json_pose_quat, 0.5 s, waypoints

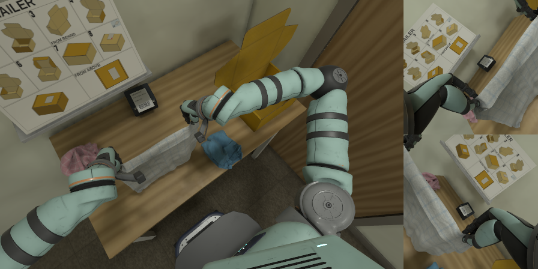R 457 -153 318, -1 0 -100, 99 16 -1, 0, tips 11 33 104, 18 43 106, 3 42 105. L 461 96 322, 0 0 -100, -98 22 0, 0, tips 14 -34 104, 19 -45 106, 2 -38 104. Base. Camera 196 24 897, 32 -28 -91, -60 -80 3
{"right": {"position": [0.457, -0.153, 0.318], "rotation": [0.002, -0.647, -0.763, 0.003], "gripper": 0.000, "thumb": [0.011, 0.033, 0.104], "index": [0.018, 0.043, 0.106], "middle": [0.003, 0.042, 0.105]}, "left": {"position": [0.461, 0.096, 0.322], "rotation": [0.000, 0.626, -0.780, 0.001], "gripper": 0.000, "thumb": [0.014, -0.034, 0.104], "index": [0.019, -0.045, 0.106], "middle": [0.002, -0.038, 0.104]}, "base": [0.000, 0.000, 0.000]}

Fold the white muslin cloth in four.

{"right": {"thumb": [0.015, 0.055, 0.095], "index": [0.016, 0.028, 0.099], "middle": [0.004, 0.035, 0.101]}, "left": {"position": [0.461, 0.096, 0.323], "thumb": [0.015, -0.054, 0.095], "index": [0.016, -0.029, 0.099], "middle": [0.004, -0.033, 0.101]}}
